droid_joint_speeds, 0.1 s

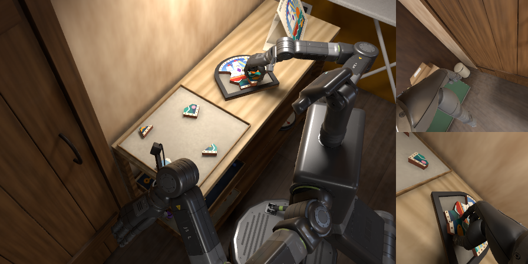R joints 121 114 -113 130 65 -63 31, 338 -458 69, -1 0 -100, 99 -16 -1, 24, tips 15 19 124, 15 72 125, 6 45 63, -10 42 56, -22 42 51. L joints 130 64 -80 102 75 -115 66, 446 396 365, 0 -1 -100, -76 -65 0, 96, tips 15 12 123, 21 -106 124, 4 -106 125, -13 -107 122, -28 -104 102. Torso joints 217. Base. Camera 189 665 1240, 20 -54 -82, -95 -33 -1

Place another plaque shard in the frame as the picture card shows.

[-0.10, 0.16, 0.10, -0.27, 0.53, 0.20, -0.97, 0.91, 0.000, 0.000, 0.000, 0.000, 0.000, 0.000, 0.000, 0.000, 0.000, 0.000, 0.000, 0.000, 0.000, 0.000, 0.000, -0.01, 0.01, 0.00, 0.01, 0.00, 0.01, 0.01, 0.00, 0.000, 0.000, 0.000, 0.000, 0.000, 0.000, 0.000, 0.000, 0.000, 0.000, 0.000, 0.000, 0.000, 0.000, 0.000, 0.005, 0.000, 0.000, 0.00]
